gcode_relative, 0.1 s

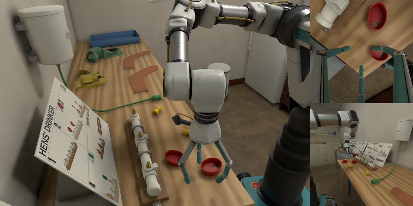R 442 204 53, 0 0 -100, -90 -43 0, 83, tips 0 -48 200, 41 24 200, -41 24 200. Base. Camera 573 650 587, -1 -85 -53, -100 5 -6

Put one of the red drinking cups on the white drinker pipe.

G91 G1 X-8.3 Y-10.6 Z1.3 A0.0 B0.1 C-0.5 S84.1
